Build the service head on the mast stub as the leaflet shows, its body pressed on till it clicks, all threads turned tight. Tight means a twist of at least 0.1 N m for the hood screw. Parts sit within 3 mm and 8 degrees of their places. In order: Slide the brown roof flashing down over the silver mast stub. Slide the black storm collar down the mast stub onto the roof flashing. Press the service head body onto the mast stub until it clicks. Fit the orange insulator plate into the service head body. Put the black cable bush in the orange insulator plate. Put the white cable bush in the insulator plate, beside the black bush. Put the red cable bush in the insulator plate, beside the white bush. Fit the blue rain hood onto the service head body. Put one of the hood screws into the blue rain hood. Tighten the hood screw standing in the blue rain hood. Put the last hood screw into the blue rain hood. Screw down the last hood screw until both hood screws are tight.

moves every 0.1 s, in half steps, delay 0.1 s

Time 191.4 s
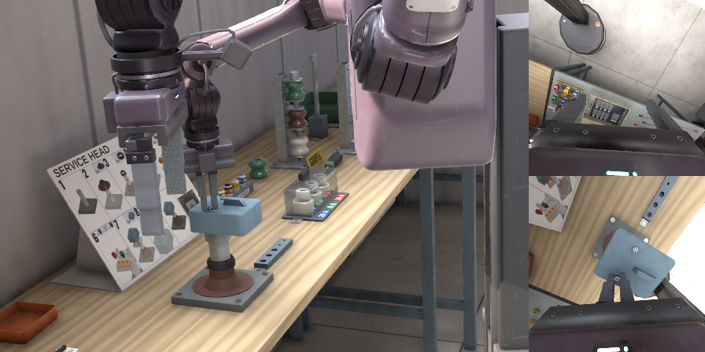C517 R462644662500600500600500496009e525552691 L467574461500600500490500401110e543496453

R503498496500616500500
R503498496500616500500e495502498
R503498496500616500500
R501498497500616500500
R502498499500616500500
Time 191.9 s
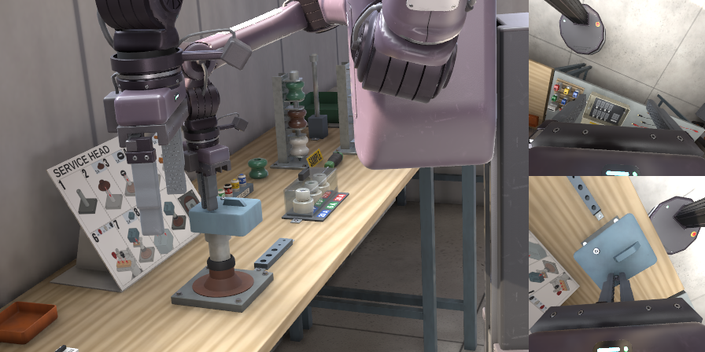C517 R462644662501600500551500414009e525553691 L467574461500600500490500401110e542496453

R502498499500616500500e500504500
R502498499501618502500
R502498499501618502500
R502498499500616500500e497502499
R502498499498590501500
